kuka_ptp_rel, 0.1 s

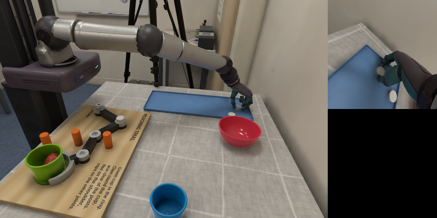R joints 1 91 58 39 91 -38 -139, 796 207 21, 0 0 -100, 99 13 0, 25, tips 15 27 124, 24 67 126, 6 67 125, -10 41 57, -22 41 52. Torso joints 675. Base. Camera 578 -665 498, -14 84 -52, 98 17 1

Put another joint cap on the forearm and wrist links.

PTP_REL {A1 0.43, A2 -1.17, A3 0.28, A4 1.00, A5 0.25, A6 -0.75, A7 0.05}
GRIP(9.7)
SET_index({index_x 0.2, index_y -1.2, index_z -0.1})
